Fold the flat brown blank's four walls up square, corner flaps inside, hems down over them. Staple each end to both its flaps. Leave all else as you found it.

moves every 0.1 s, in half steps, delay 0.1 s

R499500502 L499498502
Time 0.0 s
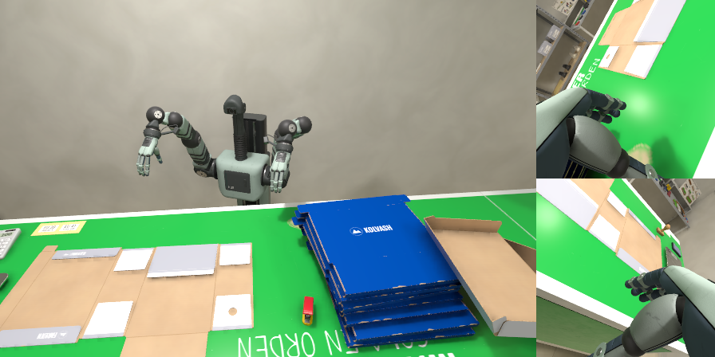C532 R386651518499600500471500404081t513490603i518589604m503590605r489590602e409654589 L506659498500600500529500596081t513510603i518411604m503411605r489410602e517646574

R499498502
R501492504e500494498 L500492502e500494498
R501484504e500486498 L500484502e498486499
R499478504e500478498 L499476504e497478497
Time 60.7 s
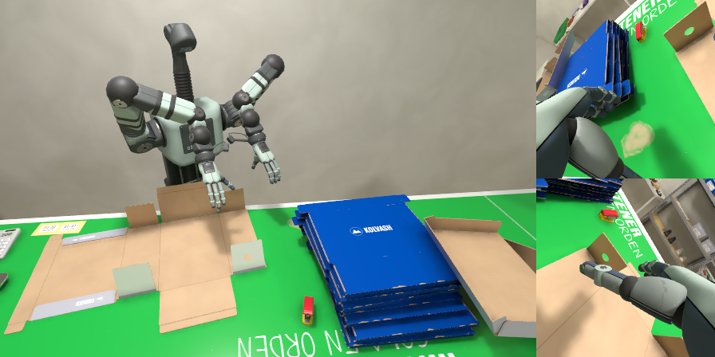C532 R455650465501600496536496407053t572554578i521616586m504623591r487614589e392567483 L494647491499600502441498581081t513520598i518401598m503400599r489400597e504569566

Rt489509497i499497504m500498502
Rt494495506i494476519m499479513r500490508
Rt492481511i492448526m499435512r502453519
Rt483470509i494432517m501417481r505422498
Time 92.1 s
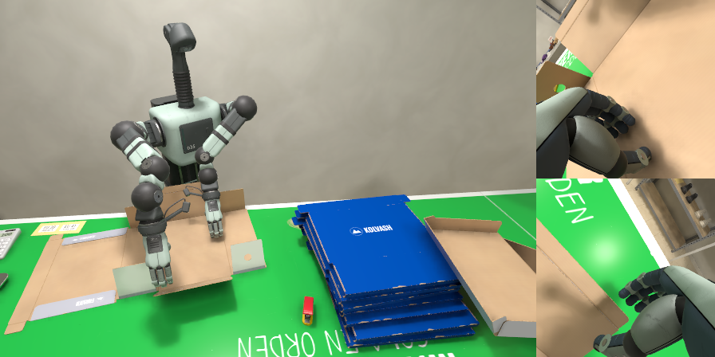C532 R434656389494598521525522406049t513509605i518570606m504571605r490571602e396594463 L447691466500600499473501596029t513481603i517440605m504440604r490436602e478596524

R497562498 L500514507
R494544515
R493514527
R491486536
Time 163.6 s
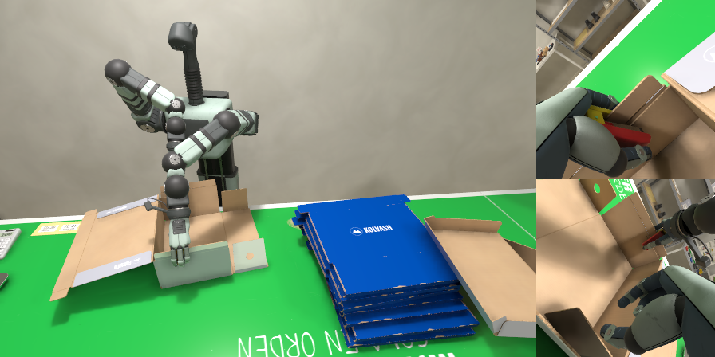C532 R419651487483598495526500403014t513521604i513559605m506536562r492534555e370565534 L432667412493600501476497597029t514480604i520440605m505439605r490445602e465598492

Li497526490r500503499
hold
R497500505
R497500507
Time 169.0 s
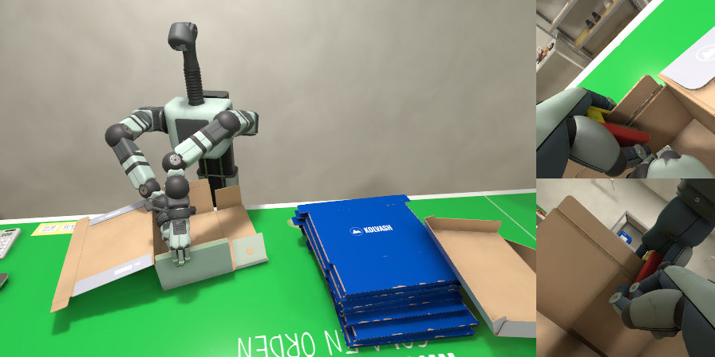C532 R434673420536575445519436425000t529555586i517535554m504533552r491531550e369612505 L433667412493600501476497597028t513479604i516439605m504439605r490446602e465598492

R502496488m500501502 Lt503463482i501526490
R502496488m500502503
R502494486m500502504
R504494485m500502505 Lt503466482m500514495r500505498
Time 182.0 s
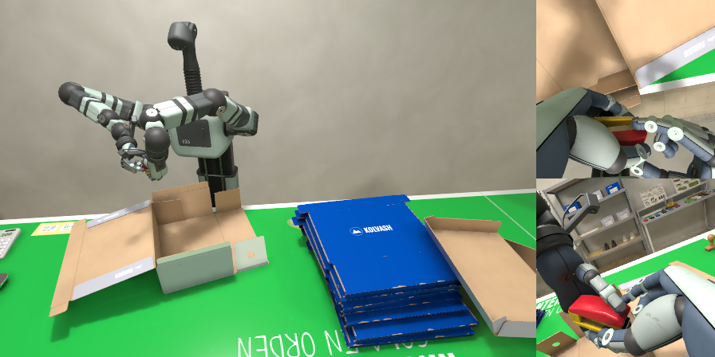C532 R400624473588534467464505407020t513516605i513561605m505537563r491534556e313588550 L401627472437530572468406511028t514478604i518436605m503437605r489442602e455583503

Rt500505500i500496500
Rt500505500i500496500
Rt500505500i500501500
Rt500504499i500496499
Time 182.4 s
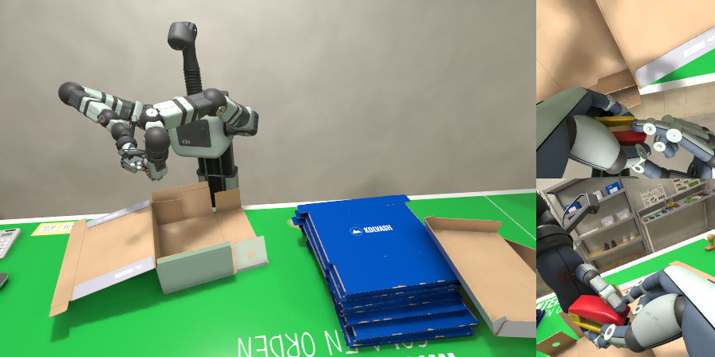C532 R400624473588534467464505407014t513521605i513559606m505537563r491534556e313588550 L401627472437530572468406511028t514477604i518436605m503437605r489442602e455583503

Rt501513496i502486496m500500498r500500498
Rt502521492i503476492m500500497
Rt502524491i503475491r500500497
Rt502524491m500500497
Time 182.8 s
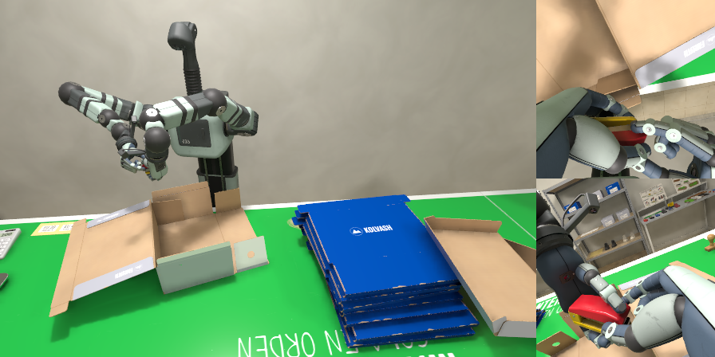C532 R400624473588534467464505407011t513523604i512557605m505537560r491534554e313588550 L400627472437530572468406511028t514477604i518436605m503437605r489442602e455583503

Rr500500498
Ri505476491m500500497r500500498
Rr500500498
hold
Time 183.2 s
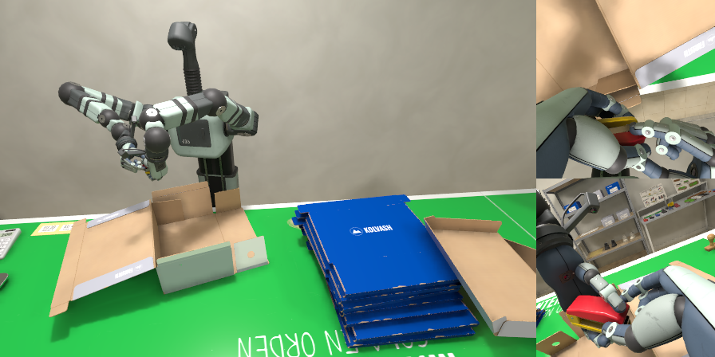C532 R400625473588534468464505407010t512524604i522556606m505537557r491534551e313588550 L401627472437530572468406511029t513478605i518437605m503437605r489442602e455583503

Rt505524491i491478490m500500498r500501498 Lt502491498i499502500m500504499r500501500
Rt509523491i489478490m500500498r500501498 Lt502497499i499501500m501500500
Rt511523491m500500498r500501498 Lt501500500i500501500m500498500r500499500
Rt513523491i501476490m500500498r500501498 Lt499502500i500501500
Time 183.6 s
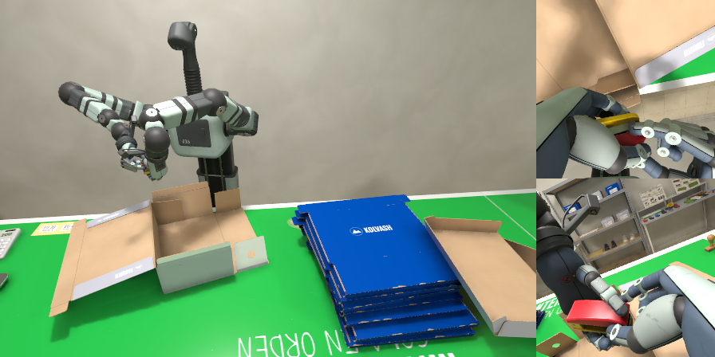C532 R400624473588534467463504407010t508524604i514556605m505537555r491535549e313588550 L400627472437530572468406511030t514478604i518435605m503436605r489443602e455583503

Li500501500m500499500r500498500
Rt505525490i504477491m500501499r500501499 Lt499501500i500500499m500499500r500498500
Lt500502500i500498500m500497500r500496500
Rt500524491 Lt499508500i500495500m500494500r500491500
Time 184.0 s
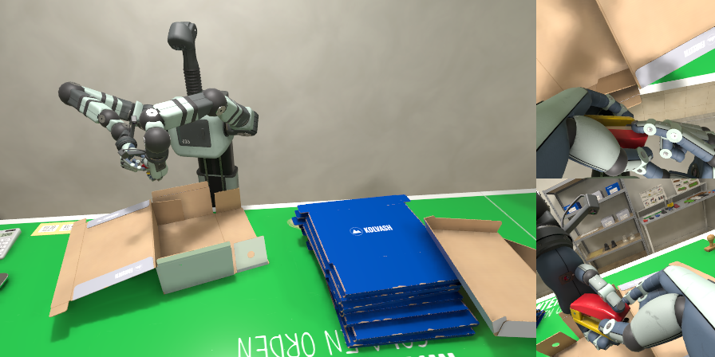C532 R400624473588534467464504407011t517523604i512556605m505537553r491536547e313588550 L401627472437530572468406511035t514482605i518433605m503434605r489440602e455583503

Lt499514499i500491500m500491500r501488500
Lt499512500i500490500m501491500r501486500
Lt500507500i500492500r501486499
Li500495500
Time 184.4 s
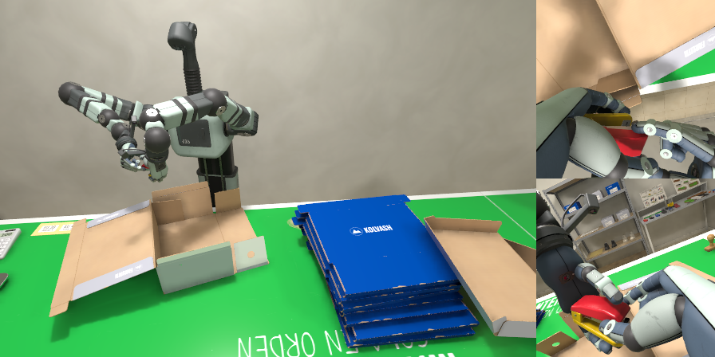C532 R400624473588534467464505407011t516523604i512556605m505538553r491536547e313588550 L401627472437530572468406511060t512495605i518421605m503424605r490423602e455583503

Li500501500m499500500r499500500
L505504503494492501500i500505500m500501500r499505501e519500495
L507508503490482500500i500506500m500502500r500506501e544502487
Rt499524491i504476491 L509506505488476498500i500504500m500503500e563510478
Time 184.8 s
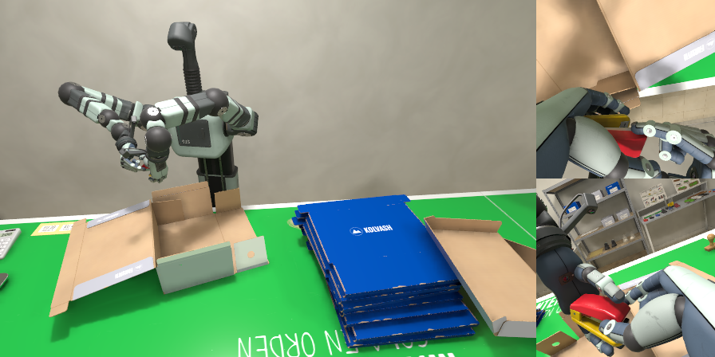C532 R400625473588534467464505407012t516523604i512556605m505538553r491536547e313588550 L400628472434532568468406513060t513495605i518423605m503424605r489424602e457582502

L511502508485472496500i500503500e582520471
L511500506483472495500e589526475
L509496505479470497500i500501500e581520485
L505496505479470497500e568510497
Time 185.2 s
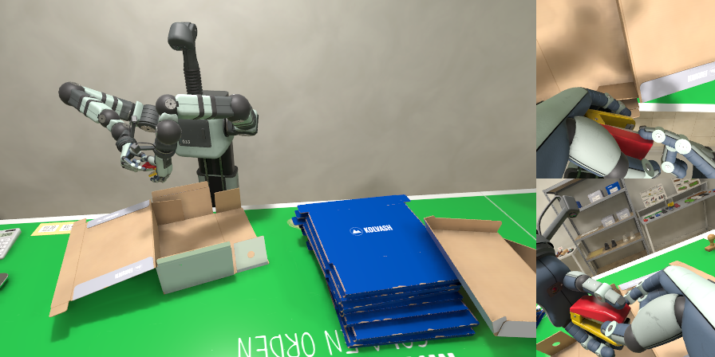C532 R401624473588534467464505407012t514523604i512557605m505538553r491536547e313588550 L402629472423541549463409517057t513495605i518426605m503426605r490426602e474586497

L503496508479470497500
L501498508479468497500e542494509
L503500506481470497500e531488513
L503498506488480498500
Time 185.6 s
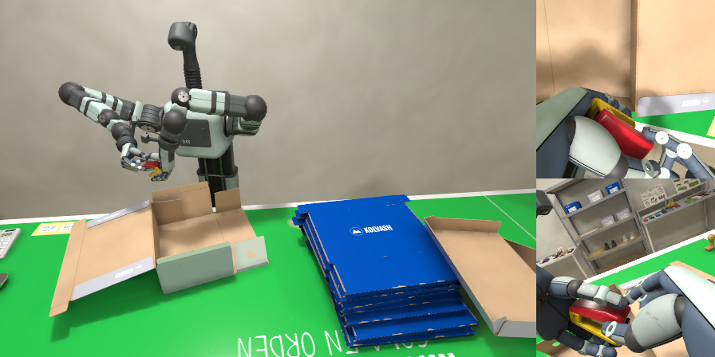C532 R401624473588534467464505407012t514523604i513557605m505538553r491536547e313588550 L402629472415548522457413522056t513495605i518426605m503426605r490426602e488587497

hold
hold
hold
hold
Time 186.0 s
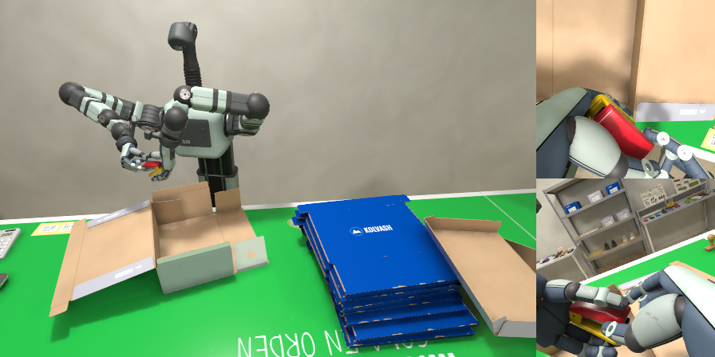C532 R401624473588534467464505407012t513523604i513557605m505538553r491536547e313588550 L402628472414549515455414523056t513495605i518426605m503426605r490426602e490586499

hold
L500498502514508498500e480488503
L498496500526516496500e459478507
L495494497530520497500e445474509
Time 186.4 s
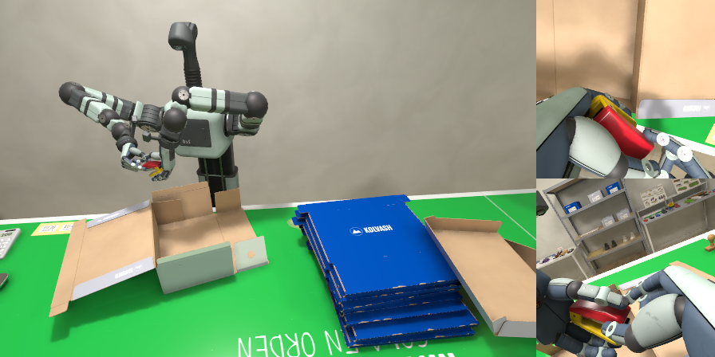C532 R401624473588534467464504407012t513523604i513557605m505538553r491536547e313588550 L402628472415549522455413518056t513495605i518426605m503426605r490426602e488585499

L495496497528518498500
L498496500516510497500
Rt500523491i504475490
L505498505
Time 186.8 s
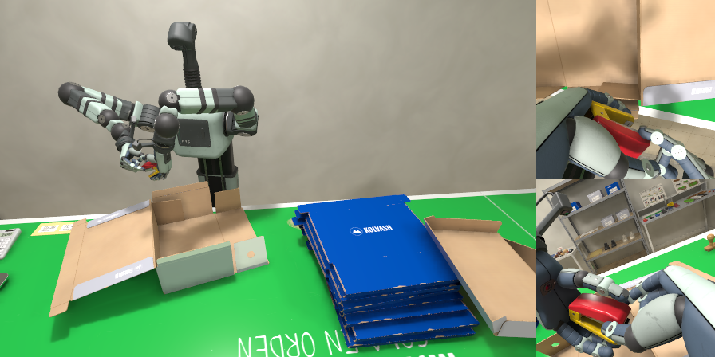C532 R400625473588534467464505407012t513523604i513557605m505538553r491536547e313588550 L401628471420546538454412508056t513495605i518426605m503426605r490426602e478581500

Lt500499500m500502500r500501500
Rt506522492 Lt500495500m500505500
Lt500492500m500508500r500499500
Rt512522492 Lt500490500m500505500r500499500
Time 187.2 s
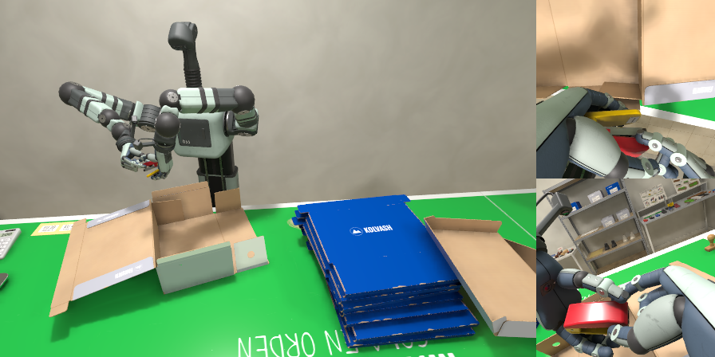C532 R401624473588534467464504407009t507525603i521555605m505538553r491536547e313588550 L401628471420546538454412508052t513493605i518426605m503430605r490426602e478580501

Lt500496500m500505500
Rt512523492i496476489 Lt500497500m500505500
Lt500499500i500502500m500501500
Rt512523491 L502498502t500495499i500505500m501502499
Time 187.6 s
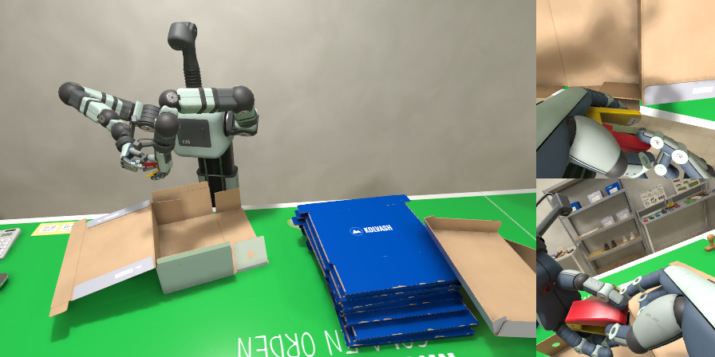C532 R400624473588534467463504407011t509524604i515556605m505538553r491536547e313588550 L401628472420546538454412508044t513486605i518426605m502434606r490425602e478580501

Rt509524491i504479492
Lt501494499
Rt504524491 Lm500502500
Ri504477491
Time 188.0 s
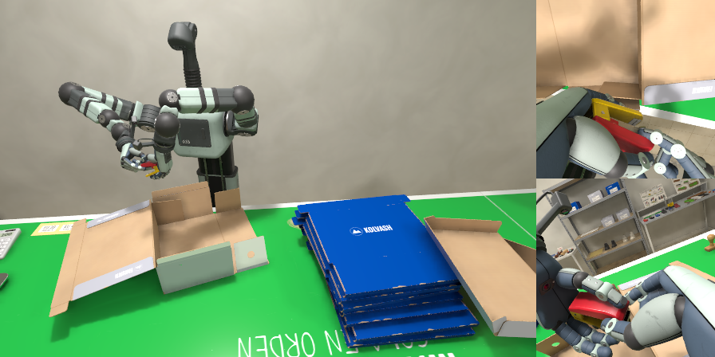C532 R400625473588534467464504407008t516526604i513554605m505538553r491536547e313588550 L401628471420546538454412508041t512486604i518431605m503435605r490425602e478580501

hold
Rt502516494i502483494
Rt502514496i502486496m500500499
Rt501510497i501489497 Lt501495500
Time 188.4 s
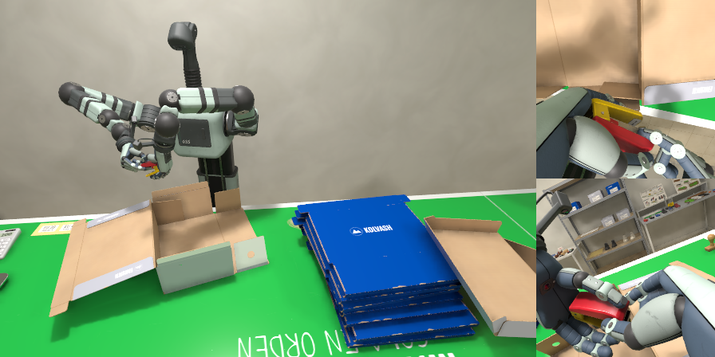C532 R401625473588534467464504407008t515525604i513554605m505538553r491536547e313588550 L401628471420546538454412508040t512486604i518431605m502435605r490425602e478580501

Lt501498500m500501500
Lt500501500i500499500m500499500
Lr500499500
Lt500501500i500498500m500498500r500498500
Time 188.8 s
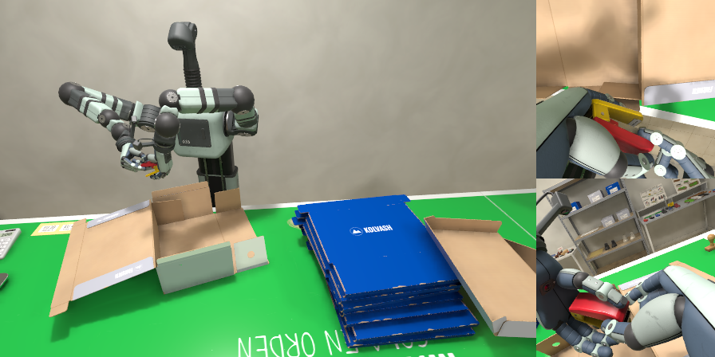C532 R401624473588534467464505407009t515525604i513555605m505538552r491536547e313588550 L401628471420546538454412508042t511487604i518430605m502435605r490425602e478580501

Li500498500m500498500r500498500
Lt501503500i500496500m500496500r500496500
Lt501508500i500492500m500490500r500493500
Lt501508500i500492500m501489500r500495500
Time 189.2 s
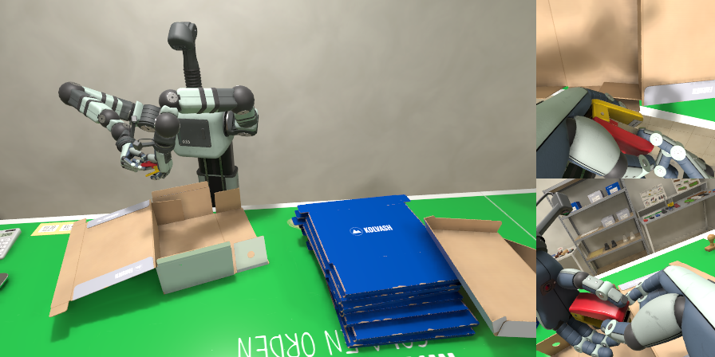C532 R401624473588534467464504407009t515525604i513554605m505538552r491536547e313588550 L401628471420546538454412508048t512490604i518427605m502432605r490422603e478580501

Rt500511497i502489497m500500501 Lt501505500i500494500m501494500r500498500
L504498501m501499500r500501500
L521488495m500502500r500502500
L538478486i500501500r500503500e507478517
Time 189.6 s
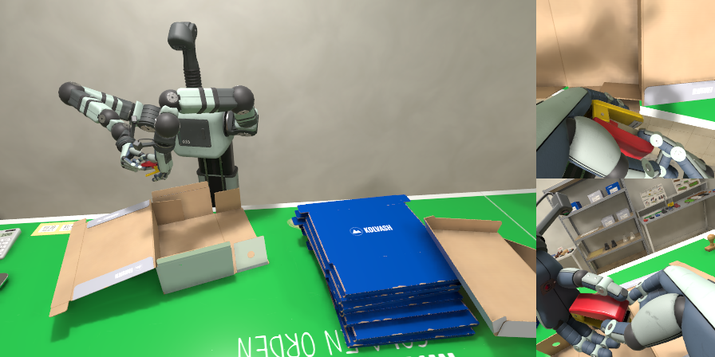C532 R401624473588534467464505407009t515525604i513554605m505538553r491536547e313588550 L402627471420546538454412508062t513496604i518419605m503424605r490419603e478580501

L547472480i500503500m500501500e506472523
L548472482i500504500r500503500
L546474482
L542476483i500503500r500503500
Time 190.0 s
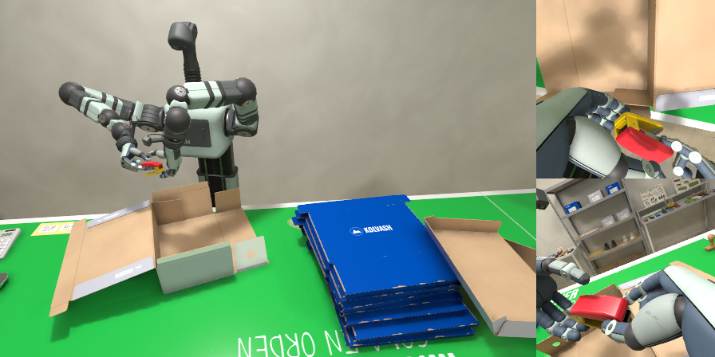C532 R401624473588534467464505407009t514525604i513554605m505538553r491536547e313588550 L412622466420546538454412508060t513496604i518423605m503425605r490422602e479575505

L527486490
Rt499511497 Li500502500
hold
hold
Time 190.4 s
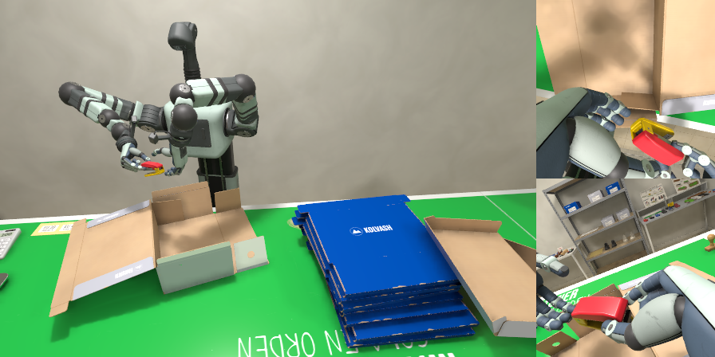C532 R401624473588534467464505407009t513525604i513554605m505538553r491536547e313588550 L416619464420546538453412508058t513496604i518425605m503425605r490424602e479573507

hold
hold
L500500502
hold
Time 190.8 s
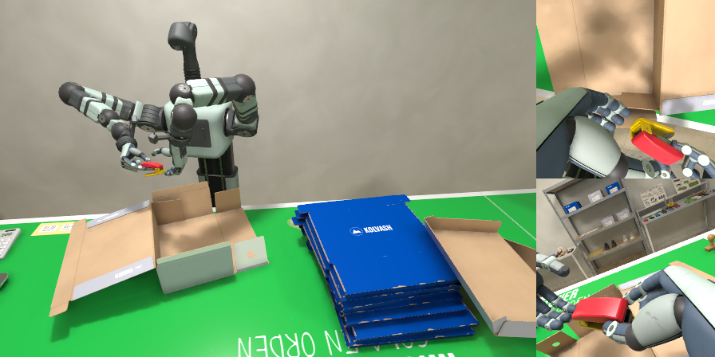C532 R401624473588534467464505407009t512525604i513554605m505538553r491536547e313588550 L416619464420546538453412508058t513496604i518425605m503425605r490424602e479573507

hold
hold
L499512508494498513500
L498520511488496524500
L503518508486494529500
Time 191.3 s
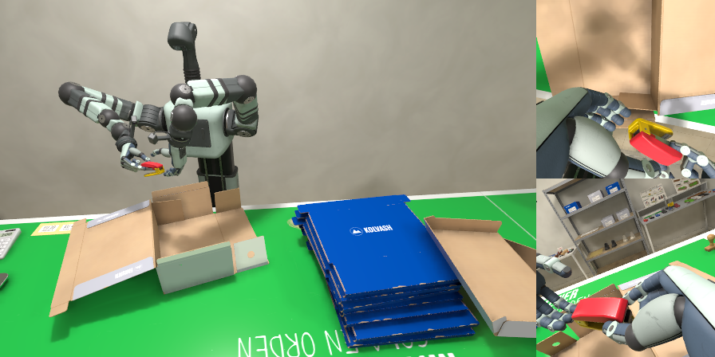C532 R400624473588534467464505407009t512525604i513554605m505538553r491536547e313588550 L415621464418544537457410510058t513496604i518425605m503425605r490424602e483575505

L499516508484492529500
L493516509484492529500
L490516512486494527500
R498498502500500498500 L480512511491496518500
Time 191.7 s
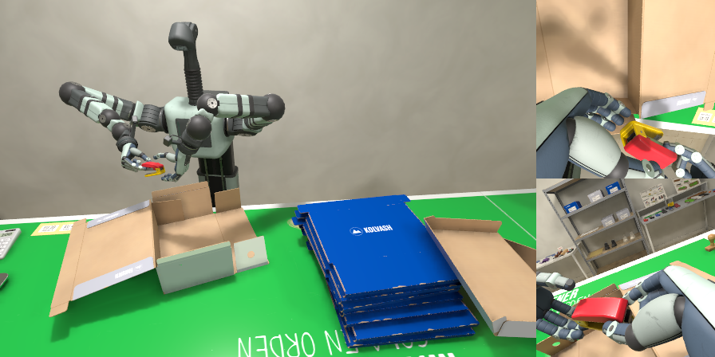C532 R401624473588534467464505407009t512525604i513554605m505538553r491536547e313588550 L414624465408528529477404519058t513496604i518425605m503425605r490424602e504589501

L469508511
L463508512
L463506512
L465508512
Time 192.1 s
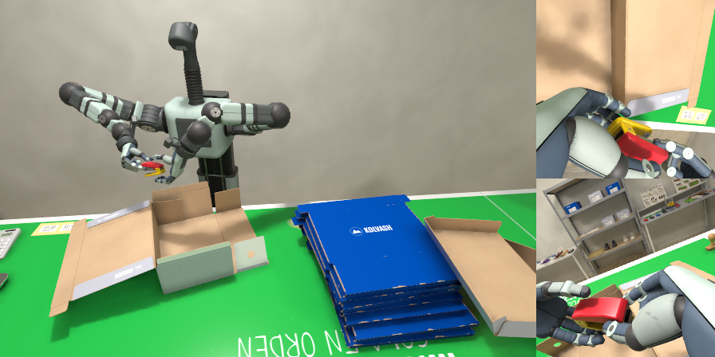C532 R401624473588533467464505407009t512525604i513554605m505538553r491536547e313588550 L408626467406521526484404522058t513496604i518425605m503425605r490424602e506594500

L469508511
L481504509
hold
hold
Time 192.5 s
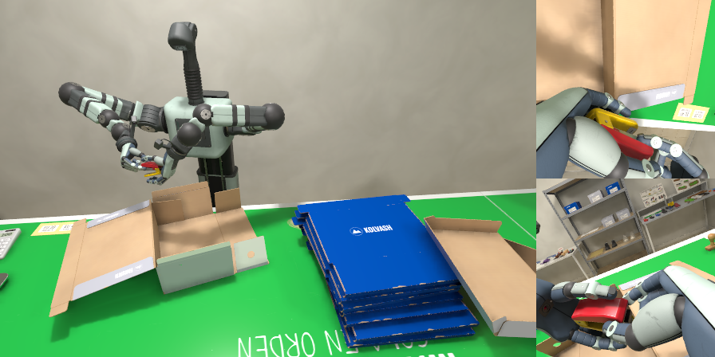C532 R401624473588533467464505407009t512525604i513554605m505538553r491536547e313588550 L401628469406521526484404522058t513496604i518425605m503425605r490424602e502594498

Lt500498500i500502500m500502500r500501500
Lt500495500i500506500m500505500r500504500
Lt500491500i500509500m500508500r500508500
Lt500490500i500505500m500510500r500510500
Lt500496500i500505500m500505500r500505500
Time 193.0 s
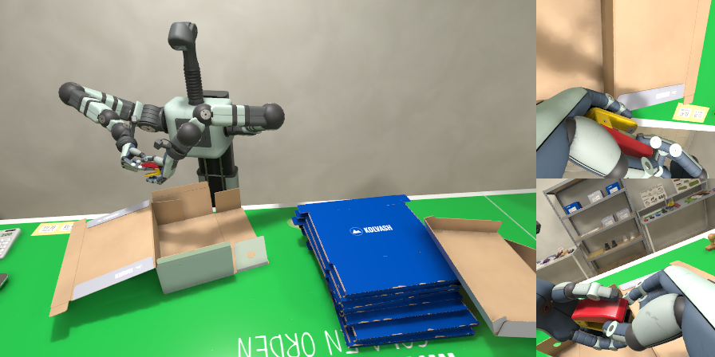C532 R401624473588533467464505407009t512525604i513554605m505538553r491536547e313588550 L401628469406521526484404522049t513491604i518431605m503430605r490428602e502594498

Lt500501500i500501500m501500500r500505500
Lt500496500i500502500m500500499r500505500
Lt500494500i500502500
Li500503500m500502500r500501499
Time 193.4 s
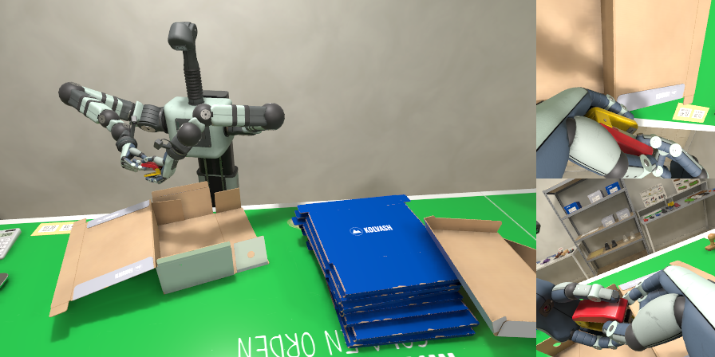C532 R401624473588533467464505407009t512525604i513554605m505538553r491536547e313588550 L401628469406521526484404522044t513490605i518434605m504433605r490436603e502594498

Lt500494499m500502500r500502499
Rt502511497 Lt500494499i500503499m500502500
Lt500494499m500502500r500501500
R501498504 Lt500495500i500502500
